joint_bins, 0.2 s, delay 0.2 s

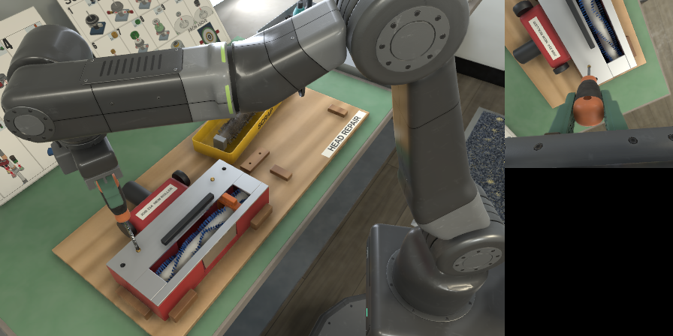R joints -15 34 60 0 87 -25, 612 84 1116, 0 0 -100, -65 76 0, 31. Torso joints 444. Base. Camera 306 434 1600, 15 -66 -74, -98 -19 -3

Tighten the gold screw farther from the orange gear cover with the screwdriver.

128 128 128 128 129 210 51 128 128 128 128
